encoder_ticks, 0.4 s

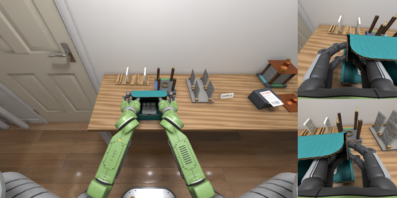R joints -21 -36 58 85 -13 -57 137, 584 -98 958, 90 -3 -44, -5 -100 -3, 0, tips 18 -7 146, 18 6 146, -18 7 146, -18 -6 145. L joints -22 -26 41 98 -10 -63 137, 582 93 959, 90 3 -44, 5 -100 2, 0, tips 18 6 146, 18 -8 146, -18 -7 146, -18 6 146. Torso joints 710. Base. Head 0 52. Camera 107 0 1551, 62 0 -78, 0 -100 0
1806,1636,2704,3017,1899,1403,3610,0,18,-7,146,18,6,146,-18,7,146,-18,-6,145,1797,1749,2509,3158,1933,1335,3601,0,18,6,146,18,-8,146,-18,-7,146,-18,6,146,710,0,0,2048,2049,2634

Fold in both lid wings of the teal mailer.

1785,1635,2581,3052,1664,1583,3740,0,18,9,139,18,-17,134,-18,-14,135,-18,14,135,1774,1732,2409,3175,1713,1528,3709,0,18,-11,138,18,13,135,-18,16,133,-18,-13,136,710,0,0,2048,2048,2634
